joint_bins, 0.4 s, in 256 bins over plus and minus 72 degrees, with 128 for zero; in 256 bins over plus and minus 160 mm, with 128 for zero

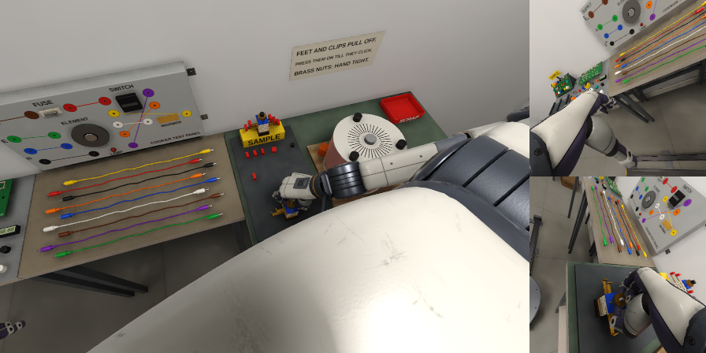R joints -9 74 -48 124 8 -27 45, 305 -262 847, 0 0 -100, 83 55 0, 7, tips 14 30 106, 18 62 107, 6 43 67, -10 40 59, -21 40 54. L joints 45 97 -99 133 -2 -36 90, 319 380 932, 0 0 -100, -100 0 0, 96, tips 15 12 123, 21 -106 124, 4 -106 125, -13 -107 122, -28 -104 102. Torso joints 830. Base. Head -34 60. Camera 105 -37 1525, 41 -28 -87, -56 -83 0

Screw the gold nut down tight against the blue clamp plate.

114 120 140 132 112 110 153 0 128 128 128 128 128 128 128 129 127 128 129 127 128 129 126 128 128 128 128 128 128 128 255 128 128 128 128 128 128 128 128 128 128 128 128 128 128 128 128 128 128 128 128 128
